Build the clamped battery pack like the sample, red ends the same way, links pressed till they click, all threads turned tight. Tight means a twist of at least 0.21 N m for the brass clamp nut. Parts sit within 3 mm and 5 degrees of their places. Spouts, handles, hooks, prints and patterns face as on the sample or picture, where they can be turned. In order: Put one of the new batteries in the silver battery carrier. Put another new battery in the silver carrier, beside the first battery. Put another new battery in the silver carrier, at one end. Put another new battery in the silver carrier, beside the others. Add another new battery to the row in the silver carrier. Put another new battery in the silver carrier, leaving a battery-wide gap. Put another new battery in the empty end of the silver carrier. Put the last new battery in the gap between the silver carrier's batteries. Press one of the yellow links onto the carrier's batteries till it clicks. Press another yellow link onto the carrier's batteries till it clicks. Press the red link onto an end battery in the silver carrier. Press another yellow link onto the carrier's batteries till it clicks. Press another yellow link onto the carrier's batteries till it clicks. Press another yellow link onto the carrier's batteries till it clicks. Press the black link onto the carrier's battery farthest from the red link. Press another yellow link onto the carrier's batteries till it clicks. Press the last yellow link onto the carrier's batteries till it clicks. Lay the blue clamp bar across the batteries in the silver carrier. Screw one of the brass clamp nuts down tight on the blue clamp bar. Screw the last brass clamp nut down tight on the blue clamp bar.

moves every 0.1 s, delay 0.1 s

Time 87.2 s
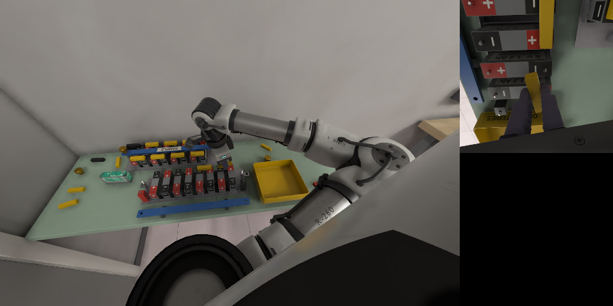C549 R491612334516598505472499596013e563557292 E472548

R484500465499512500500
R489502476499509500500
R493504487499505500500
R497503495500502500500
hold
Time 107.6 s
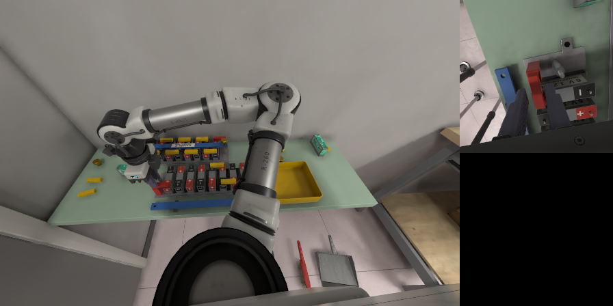C549 R432612319499600500494500600023e523547328 E494548

R446501499498494505500
R440501499498493506500
R437500499499493507500
R436501499499493507500
R437502499499493507500
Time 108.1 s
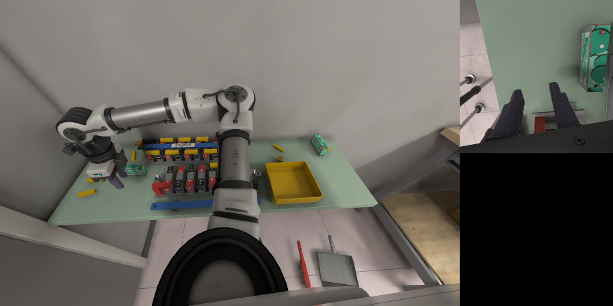C549 R401611318488599496482502598034e500551334 E494548

R437504499499493508500
R438508499499493508500
R441513500500494507500
R450519500500495506500
R463522499500496505500
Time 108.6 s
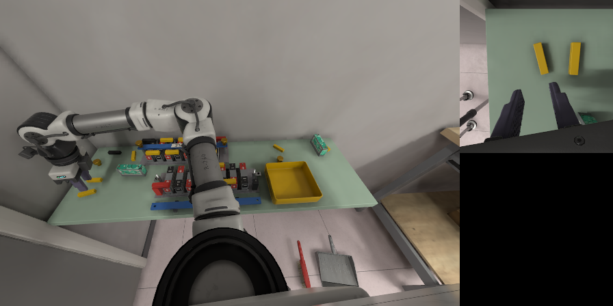C549 R369615318477597492470501595034e474559334 E494548

R480520500
R492515500
R498508501
hold
R500501500
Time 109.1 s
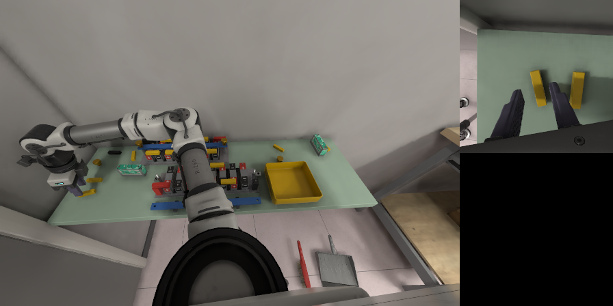C549 R361623318474596491467500595034e465565332 E494548

hold
R500500500
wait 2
R500509500
R499517501
R499519501
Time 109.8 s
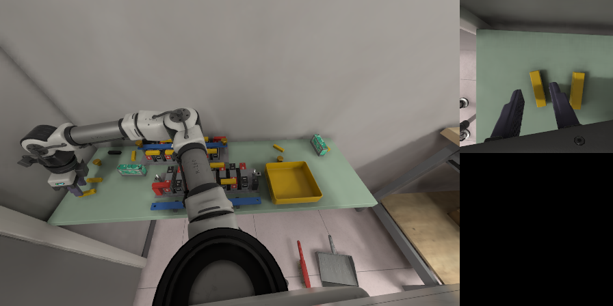C549 R361624318474596491468500595034e465566332 E494548

R500516500
R500510499
R500503500
hold
R500500500500500500466
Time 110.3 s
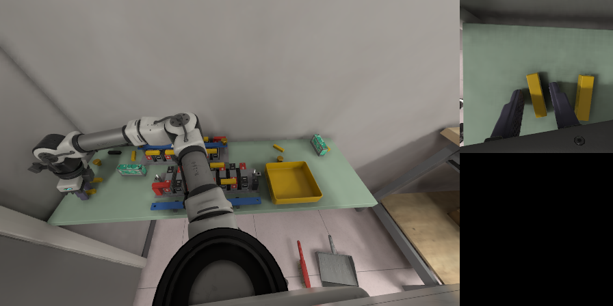C549 R361631318474596491468500595034e465569333 E494548

R500500500
hold
hold
hold
hold
hold
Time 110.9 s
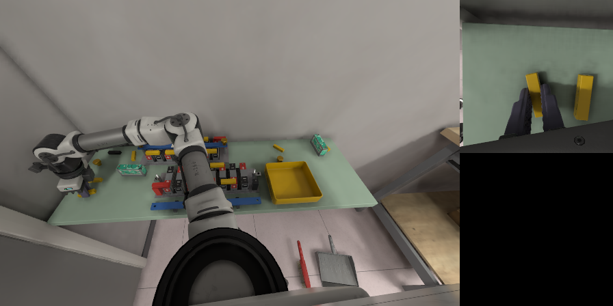C549 R361631318474596491468500595013e465569333 E494548

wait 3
R500492500
R502482500
R511471500500501500500
R522465501500502500500
R538467502500503500500
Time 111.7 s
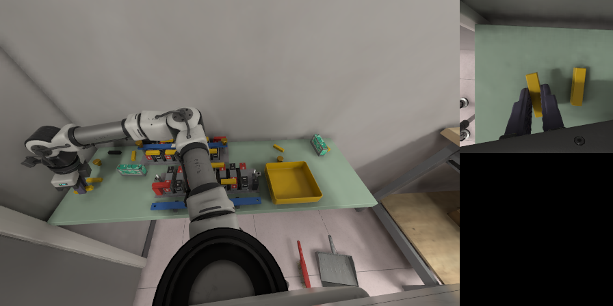C549 R364622318474596491468500595013e467566333 E494548

R551474502500504500500
R559482501499505500500
R562489501499505500500
R562494501499506499500
R562496501499506499500e562499495
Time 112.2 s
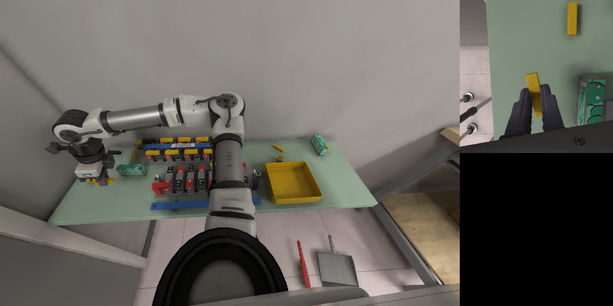C549 R392611319473596494476499597013e494557336 E494548

R562498501499505499500
R563500501500505500500
R563500501500505500500
R563500501499505500500
R562500501499505499500
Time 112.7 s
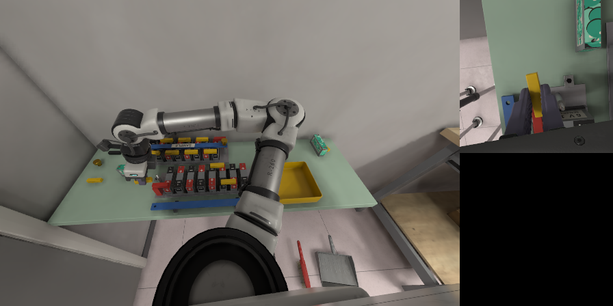C549 R426611319472596497486499599013e529557329 E494548

R559500501499505499500
R550500501500505500500
R541502501500504500500
R526505501
R513506501
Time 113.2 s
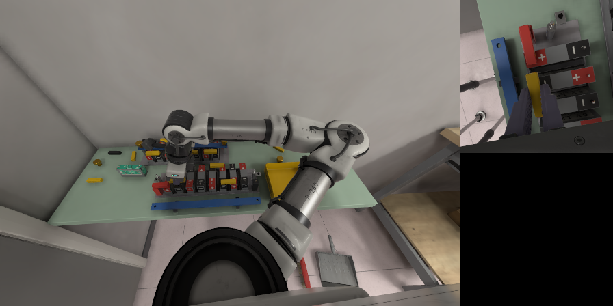C549 R453612319472596499495500600013e557561310 E494548

R505505500
hold
hold
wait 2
R500504500500501500500
R500509501500502500500
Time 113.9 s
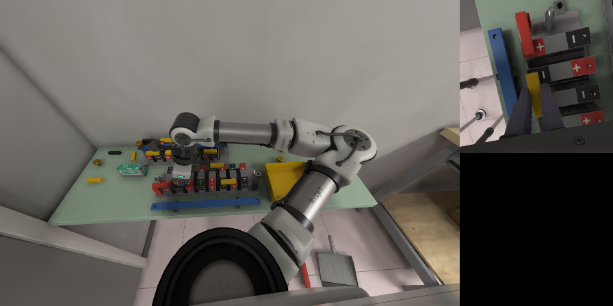C549 R455613319473596499495500600013e560562308 E494548

R500510501e500507501
R500510500e500507501
R500511500e500507501
R500512499
R500513500
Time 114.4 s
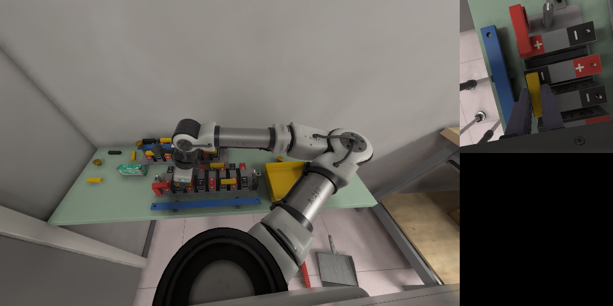C549 R455618320473596499496500600013e560565308 E494548

R500516500
R500516500
hold
hold
R500510500
R500506500
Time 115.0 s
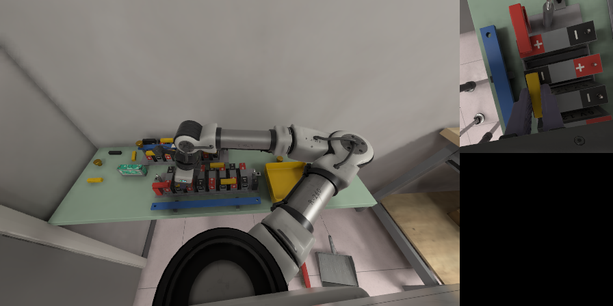C549 R455619320471596500496499600013e561566308 E494548

R500502500
R500499500
hold
hold
R500499500500500499510
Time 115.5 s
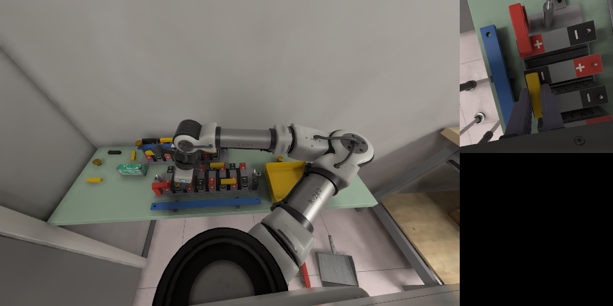C549 R455618320472596499496500600013e561565307 E494548

hold
hold
R500499500
hold
hold
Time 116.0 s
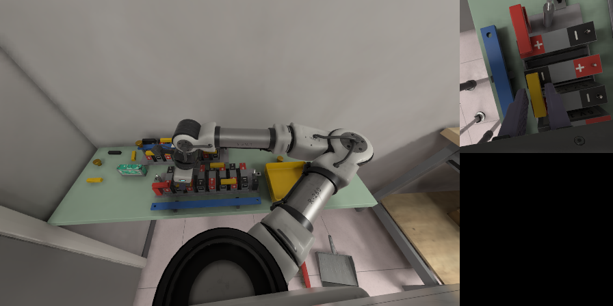C549 R455618320472596499496500600023e560565308 E494548

R500493500
R500486500
R497484501
R490487502
R476492503
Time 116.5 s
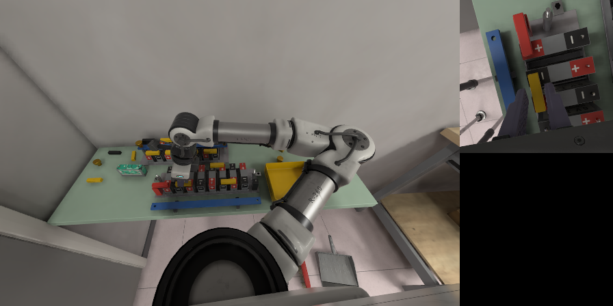C549 R454612320473596499496500600023e559562308 E494548

R462497505
R450500507
R443500507500500500511
R440500507
R440501508
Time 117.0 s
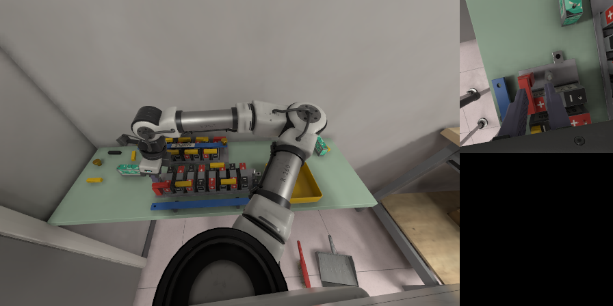C549 R430611323473596499496500600023e539557323 E494548

R440501508
R440501508
R440501508
R440503508501500500500
R440504508
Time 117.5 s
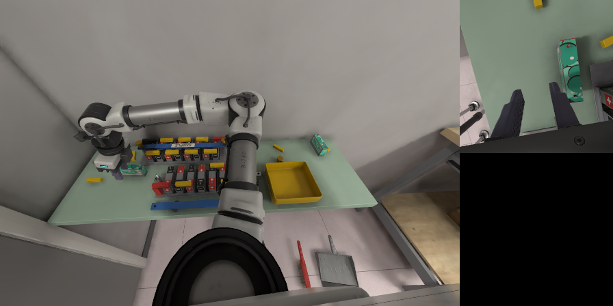C549 R397611327473596498496501600034e506555334 E494548

R440506508
R442510508
R445514508
R455519507
R467521505
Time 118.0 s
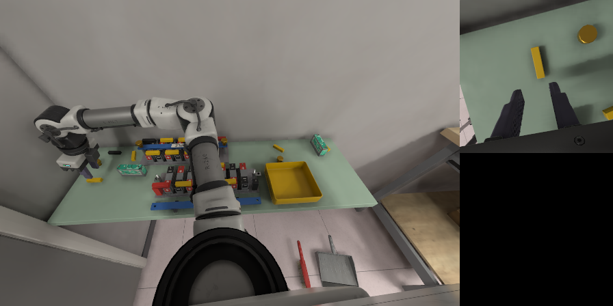C549 R367616331473596498496501600034e475559334 E494548

R482519503
R493514502
R499508501
R500503500500499500500
hold
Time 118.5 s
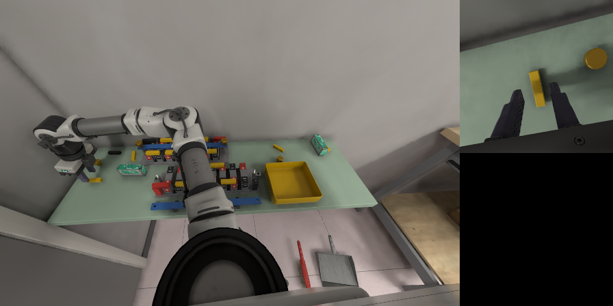C549 R360623333472596499496500600034e466564332 E494548

hold
hold
R500508501
R499517501501501500500
R499519500
R499515499
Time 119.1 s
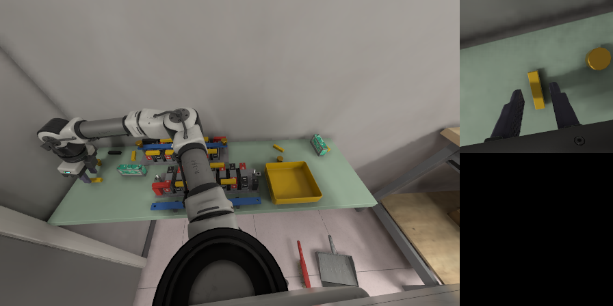C549 R359626333473596499496500600034e465566332 E494548

R500509500
hold
hold
R500500500499500500466
hold
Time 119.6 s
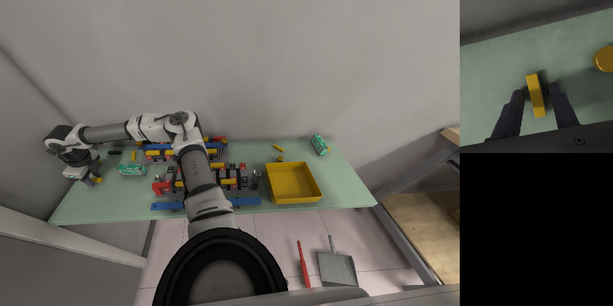C549 R359631333473596499496500600034e465568332 E494548

R500500500500500500500
hold
hold
hold
hold
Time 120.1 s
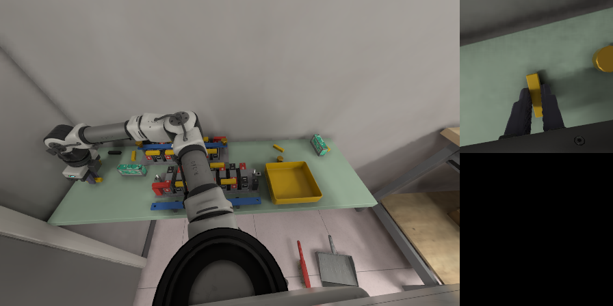C549 R359631333473596499496500600013e465568332 E494548

hold
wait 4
R501492500
R503482500
R512470501
R524465502
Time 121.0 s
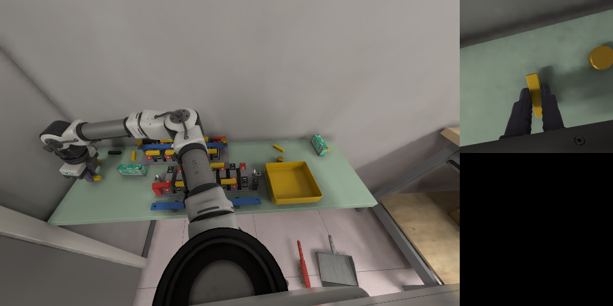C549 R360626333473596499496500600013e466566332 E494548

R540468504
R554476505
R561484505499500500500
R563490504
R564495504
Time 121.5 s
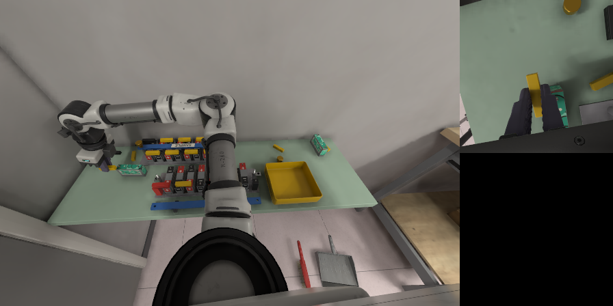C549 R386612335472596499496500600013e489557335 E494548

R564498505e565502494
R565500505499499500500e563507490
R564501505
R564500504
R562500504
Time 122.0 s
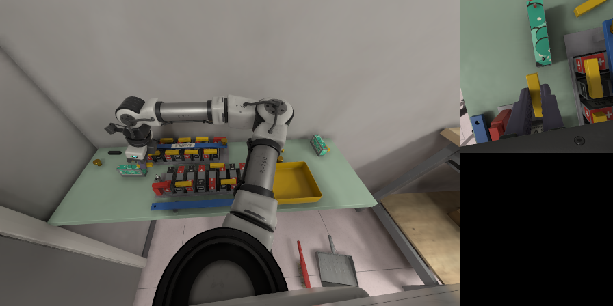C549 R420612337472596499495500600013e523558331 E494548

R553500504
R542501503
R528503502
R516504501
hold
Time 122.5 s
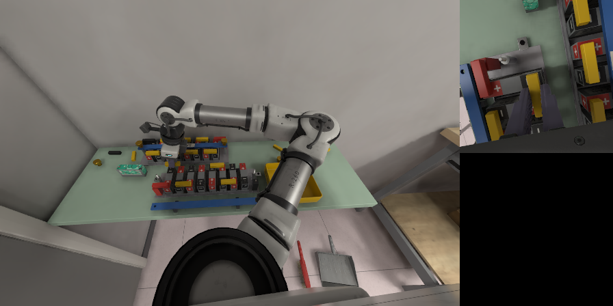C549 R443612338472596499495500600013e546561319 E494548

R502501500
R500500500
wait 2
R499506500
R498511500
R499514500500500501500
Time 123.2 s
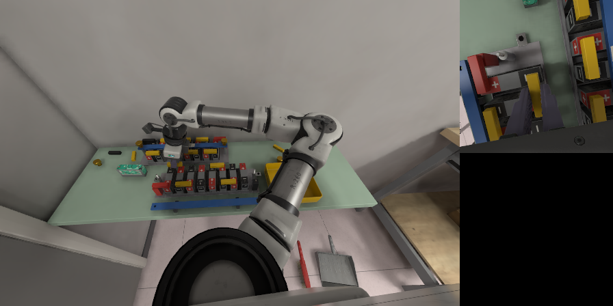C549 R444614338473596499495500600013e548561319 E494548

R500514500
R500514500
R499515500
R499516500
hold
